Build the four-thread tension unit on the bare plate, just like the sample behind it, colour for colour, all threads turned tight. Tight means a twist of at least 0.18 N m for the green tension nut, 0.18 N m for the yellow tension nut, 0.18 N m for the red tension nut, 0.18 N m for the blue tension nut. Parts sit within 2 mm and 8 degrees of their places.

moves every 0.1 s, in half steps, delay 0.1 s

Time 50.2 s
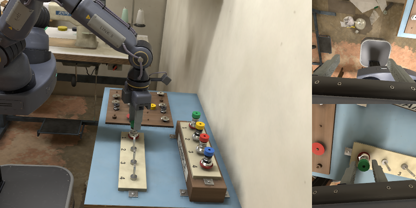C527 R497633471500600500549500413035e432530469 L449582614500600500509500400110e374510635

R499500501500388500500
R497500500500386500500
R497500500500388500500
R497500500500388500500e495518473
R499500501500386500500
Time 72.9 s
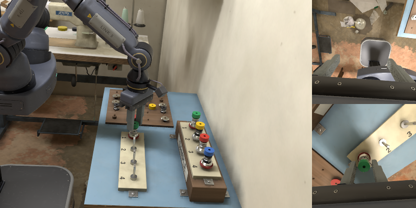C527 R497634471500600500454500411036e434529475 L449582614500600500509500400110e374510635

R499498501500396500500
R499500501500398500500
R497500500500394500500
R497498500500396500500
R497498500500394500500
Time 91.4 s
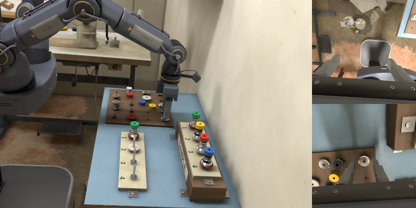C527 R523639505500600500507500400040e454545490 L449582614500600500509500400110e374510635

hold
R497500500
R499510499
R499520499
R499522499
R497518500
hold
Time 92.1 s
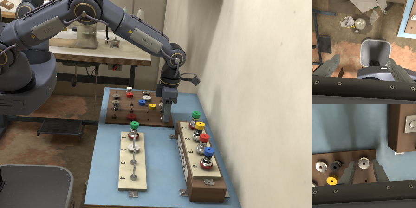C527 R523643505500600500507500400040e455547490 L449582614500600500509500400110e374510635

R497502500
hold
hold
R499498501500500500484
hold
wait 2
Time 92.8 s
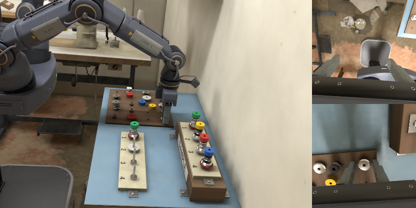C527 R523644505500600500507500400040e456547490 L449582614500600500509500400110e374510635

R499498499
hold
R497494500500500500492
R497476500
R497456497
R494434492
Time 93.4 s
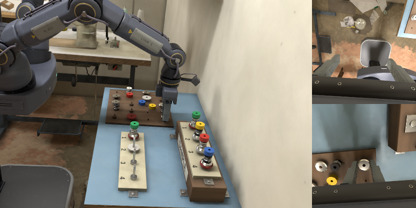C527 R523641505500600500507500400028e455546490 L449582614500600500509500400110e374510635

R487424479
R473438453
R461458425
R455478408
R450490404
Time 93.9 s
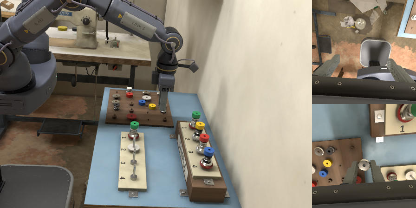C527 R517626493500600500507500400028e447537484 L449582614500600500509500400110e374510635

R449498402
R450498404
R451498407e462490456
R452500411
R457506418
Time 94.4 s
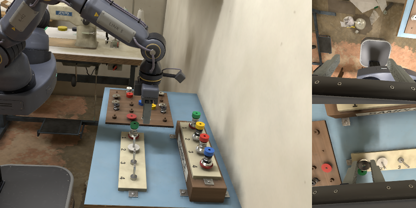C527 R504626467500600500507500400028e435531472 L449582614500600500509500400110e374510635

R465512432
R478520460
R490524485
R494516497
hold
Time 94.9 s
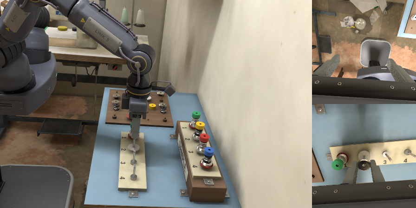C527 R498631455500600500507500400028e431532466 L449582614500600500509500400110e374510635

hold
R499498501
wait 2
R499498501
hold
R499498501
hold
R499498501
hold
R499500501
R499504501
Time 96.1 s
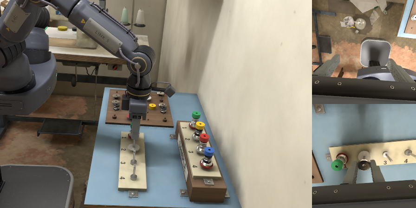C527 R498631455500600500507500400028e432532466 L449582614500600500509500400110e374510635

R499506501
R497508500
R497510500
R497510500
R499510501
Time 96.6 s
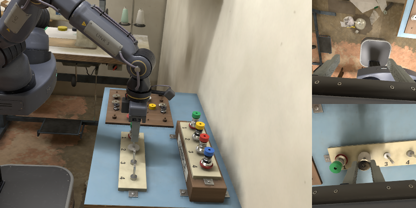C527 R498633455500600500507500400028e432533466 L449582614500600500509500400110e374510635

R499510501
R499510501
R497510500
R497512500
R499498501
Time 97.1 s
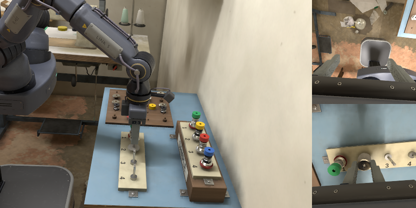C527 R498635455500600500507500400028e433534466 L449582614500600500509500400110e374510635

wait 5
R497498500
hold
hold
R497500500
R497504500
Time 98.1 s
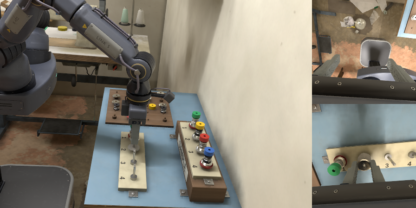C527 R498635455500600500507500400028e433534466 L449582614500600500509500400110e374510635

R497508500
R497510500
R499510501
R499510501
R499508501
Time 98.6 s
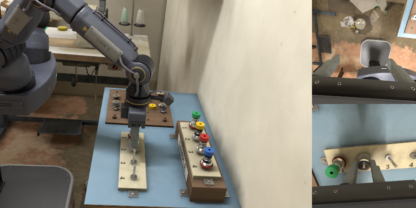C527 R498637455500600500507500400028e434535465 L449582614500600500509500400110e374510635

R497510500
R497510500
R499510501
R499508501
hold
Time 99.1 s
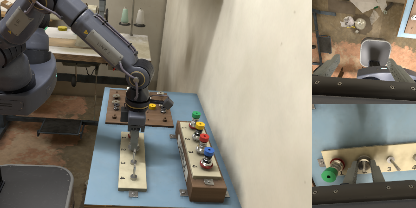C527 R498641455500600500507500400028e435536465 L449582614500600500509500400110e374510635

hold
R497498500500500500511
hold
hold
hold
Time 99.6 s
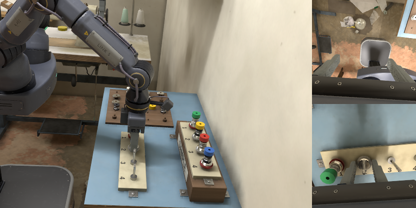C527 R498642455500600500507500400039e436536465 L449582614500600500509500400110e374510635

hold
R499482501
R499462501
R495442514
R490432531
